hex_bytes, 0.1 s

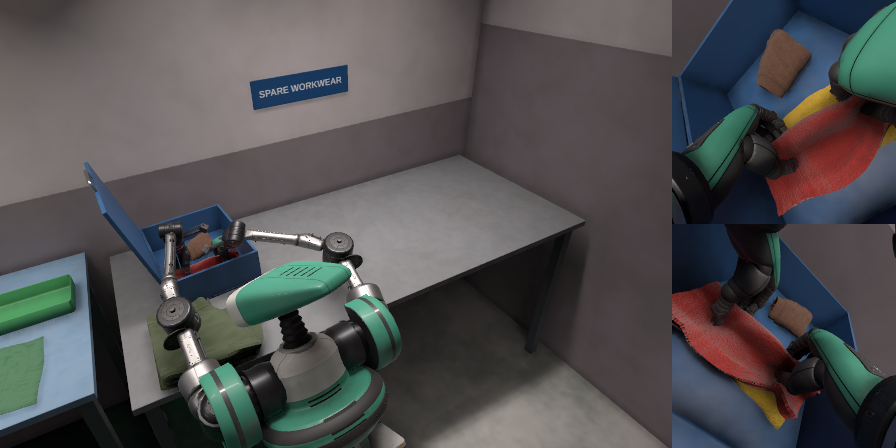R -446 961 1245, -8 99 10, -66 -12 74, 6, tips 16 39 123, 20 61 127, 3 59 127, -13 53 122, -28 52 109. L -562 969 1201, 10 97 -23, 41 -25 -88, 41, tips 15 -19 125, 21 -75 125, 4 -75 126, -12 -75 122, -27 -78 109. Base. Camera 1003, -2 55 84, 100 4 0

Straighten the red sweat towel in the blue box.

800800800800800800FFF8008008008008008008008008008008008008008008007FB8188057D9801800B0280080080080080C7FB800800800800811800800800800800800800
